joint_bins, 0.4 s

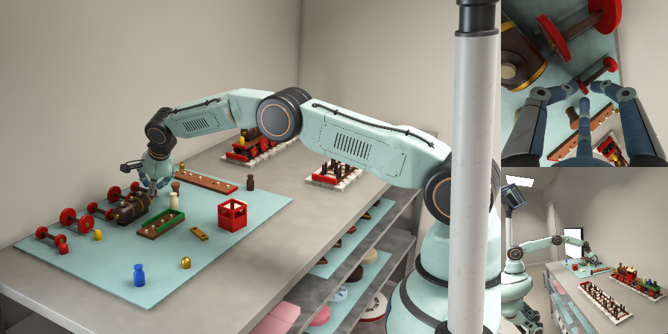R joints -1 65 38 -22 44 70, 793 -58 45, 44 -26 -86, 43 -78 45, 22, tips 0 -19 146, 17 10 147, -16 10 147. Torso joints 286. Base. Camera -155 965 683, 48 -79 -39, -85 -53 1

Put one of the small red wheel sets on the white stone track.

128 130 127 127 127 129 0 128 129 128 126 127 127 129 127 127 128 128 128 128
